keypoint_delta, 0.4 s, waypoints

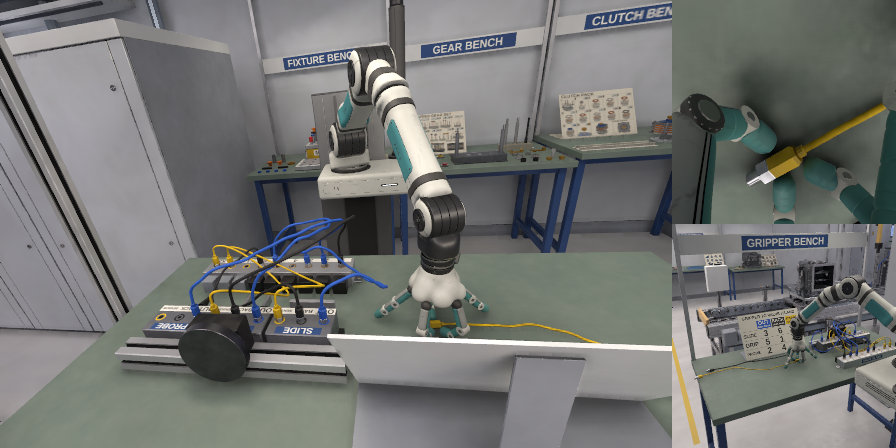R 154 473 487, 0 100 0, -4 0 -100, 30, tips 0 -23 133, 112 -36 130, 13 19 133, -13 19 133, -112 -36 130. Base. Camera 473, -4 41 91, 99 11 0

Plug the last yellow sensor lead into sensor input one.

R500500500501500490500500509t500505500i500500500m497496500r503496500l499499498 B500500500
